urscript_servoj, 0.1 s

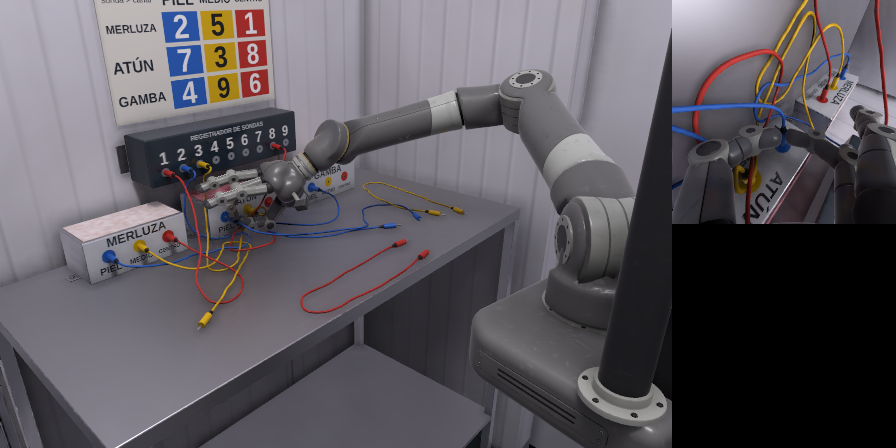R joints 41 69 74 93 -30 32 -84, 731 259 47, 28 79 -55, -12 59 80, 4, tips 0 -15 159, 30 95 177, 0 12 161, -30 94 177. Torso joints 681. Base. Camera -266 682 475, 76 -52 -39, -58 -82 -2
servoj([0.7087, 1.2089, 1.2886, 1.6199, -0.5210, 0.5549, -1.4628])
rq_move(249)
set_thumb([0.000, -0.015, 0.159])
set_index([0.030, 0.095, 0.177])
set_middle([0.000, 0.012, 0.161])
set_ring([-0.030, 0.094, 0.177])
set_torso([0.681])
set_base([0.000, 0.000, 0.0000])

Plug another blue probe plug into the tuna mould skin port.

servoj([0.6934, 1.2184, 1.2866, 1.5898, -0.5251, 0.5694, -1.4732])
rq_move(255)
set_thumb([0.000, 0.002, 0.148])
set_index([0.030, 0.094, 0.177])
set_middle([0.000, -0.014, 0.143])
set_base([0.000, 0.000, -0.0003])
